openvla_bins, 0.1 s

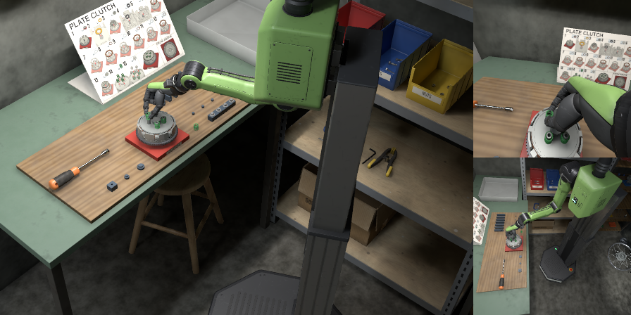R -278 -142 2077, -38 83 41, -61 -56 56, 5, tips 15 33 124, 16 59 125, 6 46 63, -11 43 56. Base. Camera 2317, 4 -73 -69

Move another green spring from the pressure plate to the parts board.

128 127 127 128 128 128 0 128 128 128 128 128 128 128 128 128 128 128 128 128 128 128
